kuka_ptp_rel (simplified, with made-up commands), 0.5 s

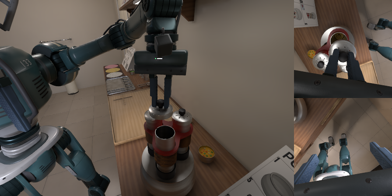R joints 129 47 -96 109 -57 103 -116, 369 -188 1244, 0 0 -100, 0 -100 0, 110. L joints 107 17 -88 64 107 -98 -38, 542 62 1189, -1 -13 -99, -100 -3 1, 19. Torso joints 460. Base. Camera 613 -223 1364, -31 82 -48, 95 31 -8

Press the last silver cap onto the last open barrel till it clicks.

R: PTP_REL {A1 -0.03, A2 0.04, A3 -0.01, A4 -0.01, A5 -0.03, A6 0.00, A7 -0.05}
L: PTP_REL {A1 -1.88, A2 -2.12, A3 -0.35, A4 -2.59, A5 -1.41, A6 1.40, A7 -0.95}
L: GRIP(0.0)
